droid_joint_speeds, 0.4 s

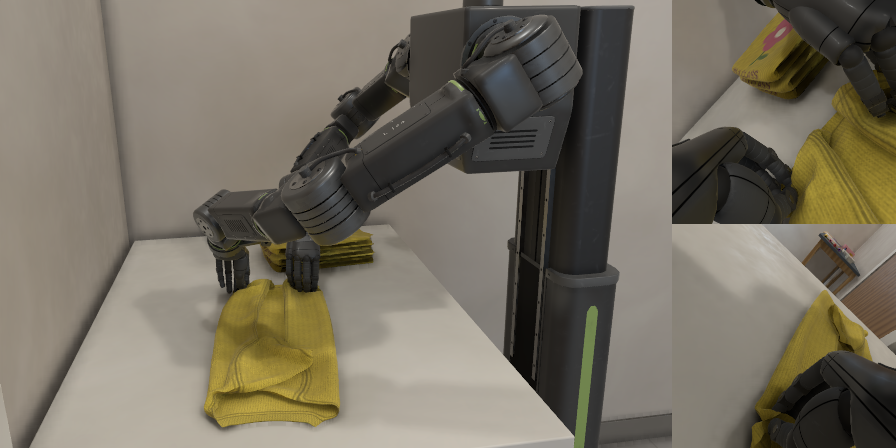R joints 30 66 -73 120 75 -38 -42, 310 -169 14, 0 0 -100, 9 100 0, 0, tips 13 37 101, 16 50 105, 3 50 104, -11 47 103, -24 48 92. L joints 56 -3 -85 58 -96 49 133, 446 -174 15, 0 0 -100, 14 99 0, 0, tips 15 -42 99, 19 -51 105, 3 -45 102, -11 -45 102, -23 -47 92. Torso joints 755. Base. Camera 442 948 464, -16 -95 -28, -99 17 -2

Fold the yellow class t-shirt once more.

[0.00, -0.01, 0.00, 0.00, -0.02, -0.01, 0.02, 1.00, 0.001, 0.002, -0.002, 0.001, -0.003, -0.002, 0.000, -0.003, -0.002, 0.000, 0.000, 0.000, 0.001, -0.004, 0.000, 0.00, 0.02, 0.00, 0.02, 0.00, 0.00, 0.00, 1.00, 0.002, -0.012, -0.008, -0.001, 0.010, -0.005, 0.001, 0.006, -0.001, 0.000, 0.006, 0.000, 0.000, 0.004, 0.000, 0.000, 0.000, 0.000, 0.000]
